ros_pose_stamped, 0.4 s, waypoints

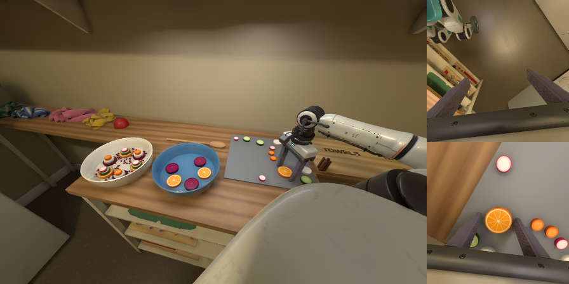R 218 -564 872, -1 0 -100, 87 -50 0, 74. L 304 447 1235, 0 0 -100, 0 100 0, 128. Base. Head -43 38. Camera 133 -59 1346, 58 -54 -61, -68 -73 0
right_pose: {position: {x: 0.2177, y: -0.5638, z: 0.8718}, orientation: {x: -0.865, y: -0.502, z: 0.003, w: 0.001}}
right_gripper: {position: 0.0739}
left_pose: {position: {x: 0.3044, y: 0.4472, z: 1.2351}, orientation: {x: -0.001, y: 1.000, z: 0.000, w: 0.001}}
left_gripper: {position: 0.1280}
base: {forward: 0.0000, left: 0.0000, turn_left: 0.000}
head: {pan: -0.752, tilt: 0.660}

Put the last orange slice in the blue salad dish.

right_pose: {position: {x: 0.2177, y: -0.5638, z: 0.8719}, orientation: {x: -0.865, y: -0.502, z: 0.002, w: 0.001}}
right_gripper: {position: 0.0669}
head: {pan: -0.750, tilt: 0.660}
